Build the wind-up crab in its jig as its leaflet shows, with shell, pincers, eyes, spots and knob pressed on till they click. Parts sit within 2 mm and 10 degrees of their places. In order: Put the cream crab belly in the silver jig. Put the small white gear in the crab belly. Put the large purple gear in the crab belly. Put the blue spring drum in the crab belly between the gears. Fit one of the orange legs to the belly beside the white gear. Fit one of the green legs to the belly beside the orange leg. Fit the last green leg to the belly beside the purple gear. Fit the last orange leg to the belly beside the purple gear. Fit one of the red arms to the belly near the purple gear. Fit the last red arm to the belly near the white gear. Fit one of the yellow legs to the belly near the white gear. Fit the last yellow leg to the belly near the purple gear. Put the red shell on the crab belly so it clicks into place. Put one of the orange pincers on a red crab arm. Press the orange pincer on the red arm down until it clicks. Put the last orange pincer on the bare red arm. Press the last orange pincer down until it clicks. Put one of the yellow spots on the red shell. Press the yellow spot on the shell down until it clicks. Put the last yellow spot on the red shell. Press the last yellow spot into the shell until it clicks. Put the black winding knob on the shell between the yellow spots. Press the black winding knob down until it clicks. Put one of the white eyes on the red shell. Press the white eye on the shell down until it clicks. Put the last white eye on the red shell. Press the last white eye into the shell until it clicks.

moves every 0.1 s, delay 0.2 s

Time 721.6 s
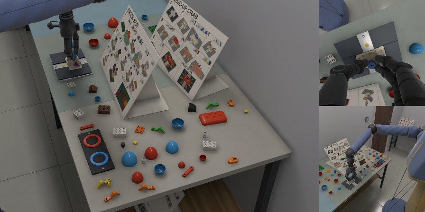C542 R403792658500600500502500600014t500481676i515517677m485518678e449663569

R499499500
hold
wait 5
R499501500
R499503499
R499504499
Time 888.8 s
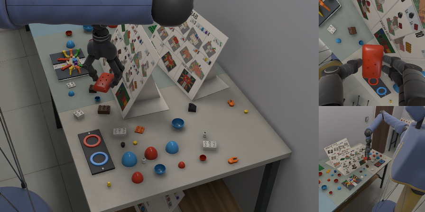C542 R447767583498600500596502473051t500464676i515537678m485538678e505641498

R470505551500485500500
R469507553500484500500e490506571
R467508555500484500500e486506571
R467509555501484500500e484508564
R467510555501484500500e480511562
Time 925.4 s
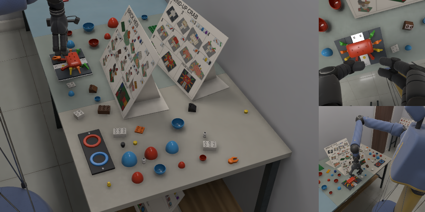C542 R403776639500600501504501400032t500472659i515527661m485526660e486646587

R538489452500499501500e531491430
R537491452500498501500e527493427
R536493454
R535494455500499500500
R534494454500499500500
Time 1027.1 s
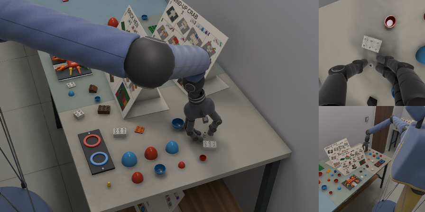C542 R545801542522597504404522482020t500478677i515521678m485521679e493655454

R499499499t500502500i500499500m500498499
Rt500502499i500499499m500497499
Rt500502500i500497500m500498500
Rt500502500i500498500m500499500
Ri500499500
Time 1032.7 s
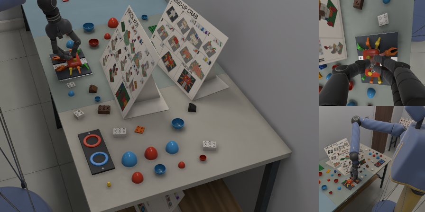C542 R402788652521598503405522477006t500485677i515513678m485514678e466645613

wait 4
R499500499
hold
R499499500
hold
hold
R499500501500500501500
R499502501500500502500
R498503501500500503500
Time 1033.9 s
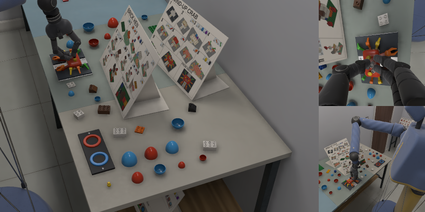C542 R402788652521598503405522478006t500485677i515513678m485514678e466645613

R498503501500500503500
R498503500
hold
R498500500
hold
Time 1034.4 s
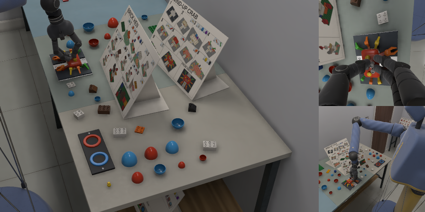C542 R402790652517598503404518478006t500485676i515513678m485514678e469647610

R499500500
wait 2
Rt500501500
Rt500501500m500499500
Rt500499500i500501500m500501500
Rt500498500i500503500m500502500
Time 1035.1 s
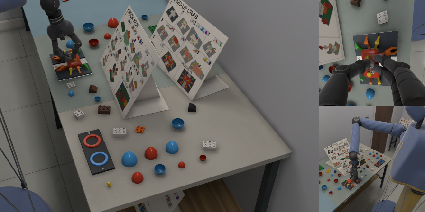C542 R402790652517598503404518478006t500485676i515513678m485515678e469647610

Rt500496500i500504500m500503500
hold
Rm500501500
Rt500498500
Ri500501500
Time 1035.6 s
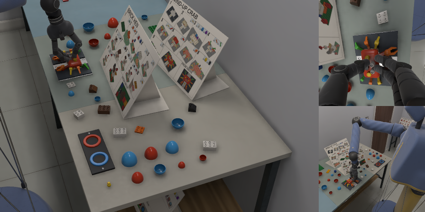C542 R402790652517598503404518478012t500482676i515517678m485518678e469647610

R499496500500500501500
R499493500499500502500
R499491500499500506500
R500489500498500510500
R501490499498500510500
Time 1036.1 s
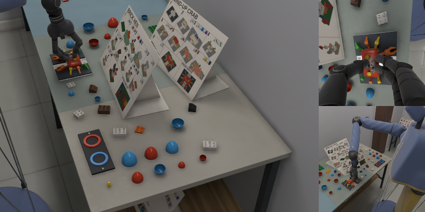C542 R402788652515599503404515477015t500480676i515518678m485518678e470647609

R500493500498500509500
R499497500499500506500
R498498501
hold
hold
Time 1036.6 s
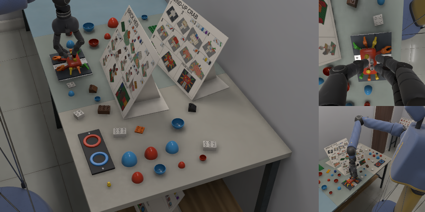C542 R402785652500600500403500477015t500480676i515518678m485518678e479647598

hold
R496499500
R493500500
R489500501
R486499502e493500511
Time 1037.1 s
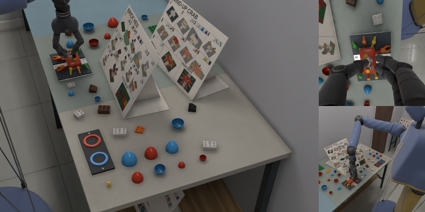C542 R401785652500600500403500477015t500480676i515518678m485518678e479647598

R488500502
R493501502
hold
hold
R500502500t500500501
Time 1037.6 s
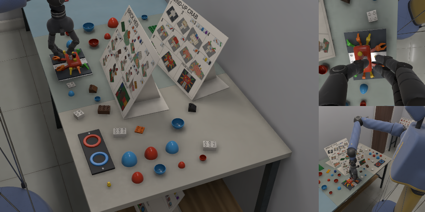C542 R397786653500600500403500477015t500481676i515518678m485518678e476647602

R499505500
R499507500
R500509500
R500511499t500496502
R499513499t500494503
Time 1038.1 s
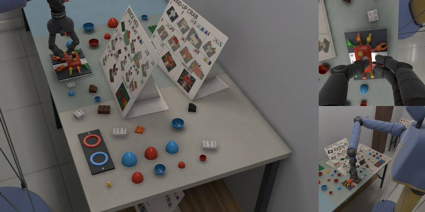C542 R397786654501600501403501477011t500485675i515518678m485518678e476648602

R498513499t500492504
Rt500490505
Rt500489506
R497510499t500488506
R495495498t500488506
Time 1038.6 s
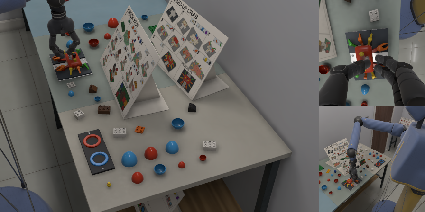C542 R398787654502600501403502477010t500485674i515518678m485518678e476648603

R494481497t500488506
R502481498t500497502
R510489497t500505498
R511496497t500506497e507496490
R510498498t500505498e505497492
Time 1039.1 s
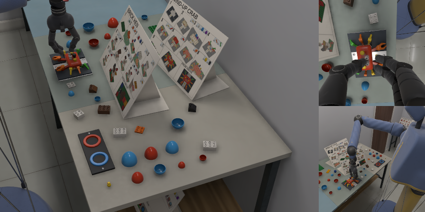C542 R398781653500600500403500477021t500474680i515518678m485518678e477645601

R506499500t500502499e503500495
hold
hold
hold
hold
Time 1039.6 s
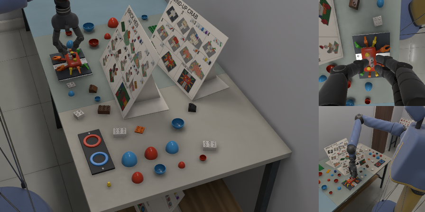C542 R402781652500600500403500477015t500480677i515518678m485518678e479643597

R498498499500502500500t500496500i500504500m500504500
R497498499500504500500t500488500i500513500m500513500
R496498500501508500500t500480500i500520500m500520500
R496498500502512500500t500476500i500525500m500525500
R494497500504515500500t500474500i500526500m500527500
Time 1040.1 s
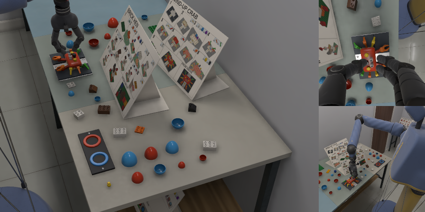C542 R402780652500600501401500484038t500469677i515529678m485529678e480644597

R492495499505518500500i500519500
R491495498506522499500e502505498
R491496499508524499500e501504499
R489496499509525498500
R489497498509527497500
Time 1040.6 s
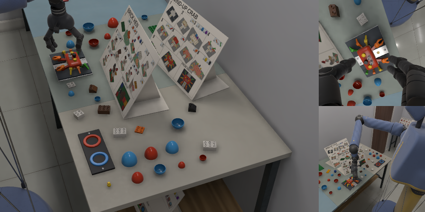C542 R399778652502600509402500517089t500443677i515555678m485555678e481646596

R489495500510528495500
R489497500509527494500
R487498500509526493500e464498542
R486498499508525491500
R487498500507523491500
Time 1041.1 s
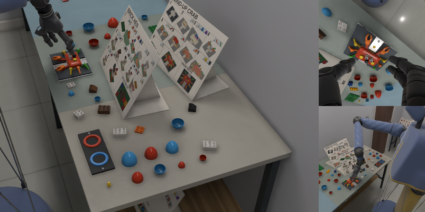C542 R394777652517596522423499564090t500443677i515556678m485556678e473648605

R488499500506520491500e446493545
R489500499505517491500e439479545
R489500499504515491500e434474542
R490499500503512491500e439479534
R491500500503508492500e444482527
